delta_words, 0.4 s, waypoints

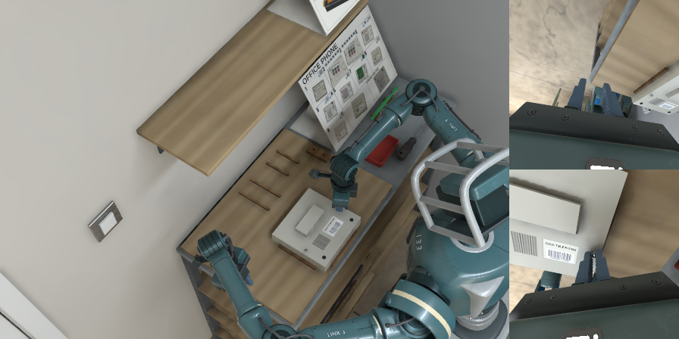R 142 1560 926, -1 100 0, 15 0 99, 8. L -138 1491 639, 31 94 -15, 45 0 89, 30. Base. Camera 1639, -6 82 57, 100 8 0

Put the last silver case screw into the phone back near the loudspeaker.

R down 7 tipright 1 close 2 L right 0 tipleft 1 B500500500
